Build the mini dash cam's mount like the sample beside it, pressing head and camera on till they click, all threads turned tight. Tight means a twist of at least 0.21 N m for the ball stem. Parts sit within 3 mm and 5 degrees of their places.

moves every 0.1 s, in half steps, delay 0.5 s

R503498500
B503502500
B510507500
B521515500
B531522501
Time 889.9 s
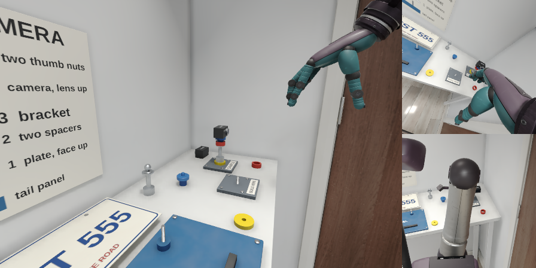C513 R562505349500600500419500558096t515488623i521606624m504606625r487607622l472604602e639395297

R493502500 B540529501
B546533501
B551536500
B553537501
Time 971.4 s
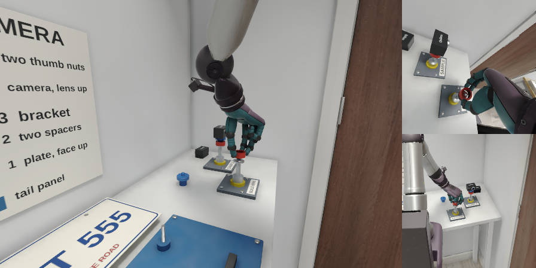C513 R525539371500600500578500563027t515524624i524567625m506566625r490543556l478542551e530412311

hold
R501498498
hold
hold
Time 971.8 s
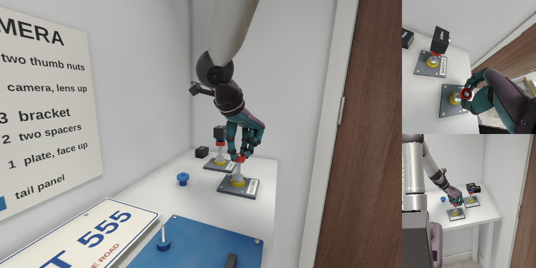C513 R525541371500600500578500563027t515524624i524567625m506566625r490543556l478542551e529413312

R503500500
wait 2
Rt501505499i500497499m500498499
Rt500501500i500500501m500500501
Rt500498500i500502500m500502500
Rt500496500i500504500m500504500
Rt500491500i500511500m500511500r500499502l500499501
Rt500493500i500510500m500510500r500499504l501497503
Rt500496500l501498505
Ri500501499r500499506l501499503
R501490498l500500502
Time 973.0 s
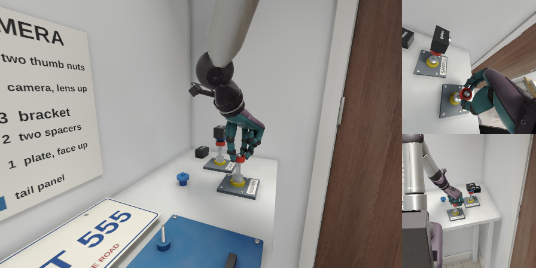C513 R525541371500600500578500563031t515522624i524568626m506568625r490543556l478542551e528414312

R501472498r500499505l500500502
R496460499500496500500r500500502
R482456501500488500500r500500502l500500502
R458466503500478500500
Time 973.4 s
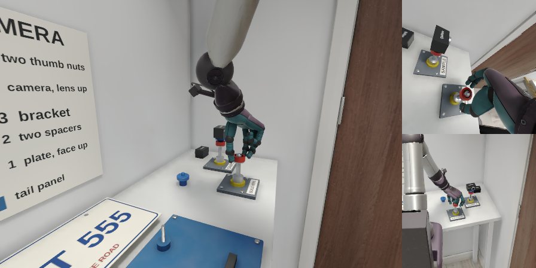C513 R525541371500600500578500563048t515515624i524579626m507578625r490541560l479539555e528414312

R429478505500470500500l501500502
R402492507500464500500
R382508507500458500500
R374524508500456500500
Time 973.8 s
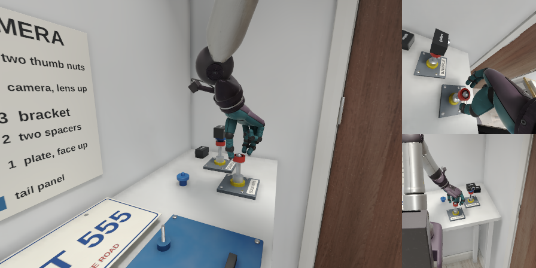C513 R524537371500600500577500564048t515515624i524578625m507578625r490540565l478539557e531411310

R374542508502456501500e446546515
R392556507502460501500
R418564506502468501500
R449562505500476500500
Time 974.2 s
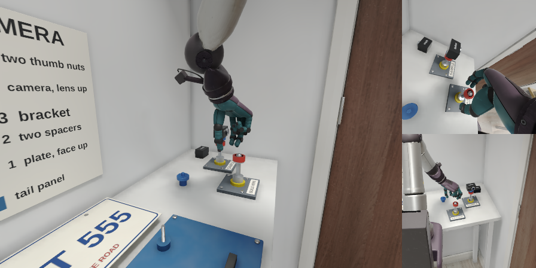C513 R512534372500600500565500576048t515515624i524578625m507578625r490540566l479539559e529412308

R473552503499484502500
R489534502
R497518500500496503500
hold
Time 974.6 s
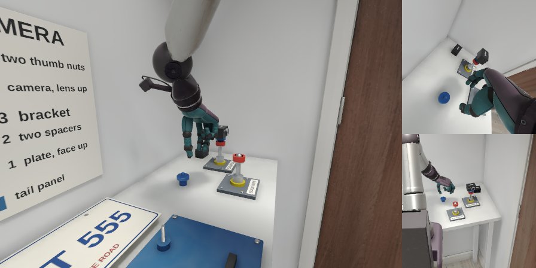C513 R492541373501600500544500590048t515515624i524578625m507578625r490540566l479539559e520420311

R503500500
hold
hold
hold
